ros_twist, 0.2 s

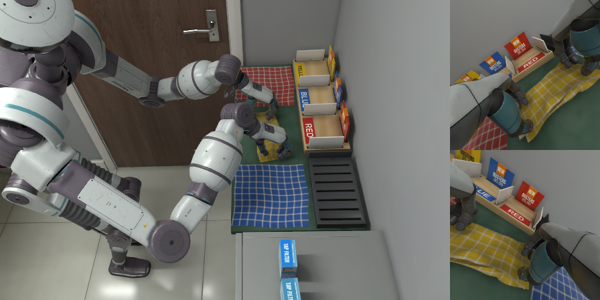R 745 43 22, 0 0 -100, 100 0 0, 28, tips 22 35 153, 30 84 154, 6 84 154. L 711 228 23, 1 1 -100, -100 0 -1, 36, tips 21 -30 153, 30 -87 154, 6 -87 154. Base. Camera 689 -820 1125, -8 62 -78, 100 3 -8

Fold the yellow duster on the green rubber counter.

right_twist: {linear: {x: -0.001, y: -0.001, z: 0.030}, angular: {x: 0.00, y: 0.00, z: 0.00}}
right_gripper: {position: 0.061}
right_thumb: {thumb_x: 0.000, thumb_y: -0.102, thumb_z: 0.005}
right_index: {index_x: 0.000, index_y: 0.091, index_z: 0.005}
right_middle: {middle_x: 0.000, middle_y: 0.082, middle_z: 0.005}
left_twist: {linear: {x: 0.001, y: -0.002, z: 0.045}, angular: {x: 0.00, y: 0.01, z: -0.02}}
left_gripper: {position: 0.057}
left_thumb: {thumb_x: 0.002, thumb_y: 0.048, thumb_z: -0.001}
left_index: {index_x: 0.000, index_y: -0.033, index_z: 0.000}
left_middle: {middle_x: 0.000, middle_y: -0.036, middle_z: 0.000}
cmd_vel: {linear: {x: 0.000, y: 0.000}, angular: {z: 0.00}}
